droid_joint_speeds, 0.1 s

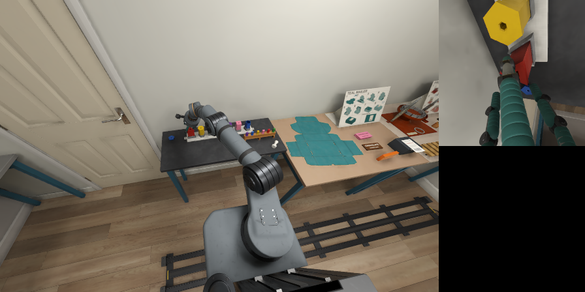R joints 8 -31 83 33 -1 39 64, 816 259 108, 43 28 -86, -73 -46 -51, 66. Torso joints 876. Base. Head -9 52. Camera 15 157 882, 61 -10 -79, -16 -99 0

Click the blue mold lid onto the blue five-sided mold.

[0.05, -0.06, -0.18, 0.09, -0.05, 0.09, 0.01, 0.48, 0.001, 0.000, 0.000, 0.00, 0.00, 0.00]
